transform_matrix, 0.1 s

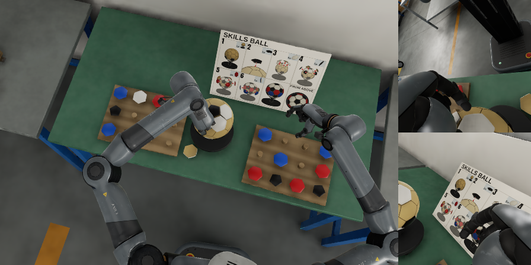R 615 -199 1051, -16 39 -91, 93 37 0, 40, tips 17 7 124, 27 85 125, 6 44 75, -13 40 67. L 587 123 1039, 33 -5 -94, 77 59 24, 26, tips 17 -17 124, 26 -76 125, 6 -44 75, -13 -40 67. Base. Camera 103 66 2334, 32 4 -95, 13 -99 0
right matrix: -0.338 0.928 -0.156 0.615 0.842 0.372 0.392 -0.199 0.422 0.002 -0.907 1.051; gripper: 0.040; thumb: 0.017 0.007 0.124; index: 0.027 0.085 0.125; middle: 0.006 0.044 0.075; ring: -0.013 0.040 0.067
left matrix: -0.541 0.773 0.331 0.587 0.807 0.588 -0.053 0.123 -0.236 0.238 -0.942 1.039; gripper: 0.026; thumb: 0.017 -0.017 0.124; index: 0.026 -0.076 0.125; middle: 0.006 -0.044 0.075; ring: -0.013 -0.040 0.067
base: 0.000 0.000 0.000

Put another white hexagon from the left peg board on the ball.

right matrix: -0.338 0.928 -0.155 0.615 0.842 0.372 0.392 -0.199 0.421 0.002 -0.907 1.051; thumb: 0.017 0.007 0.123
left matrix: -0.581 0.750 0.317 0.572 0.780 0.624 -0.045 0.135 -0.231 0.221 -0.947 1.054; gripper: 0.028; thumb: 0.017 -0.014 0.124; index: 0.027 -0.079 0.125
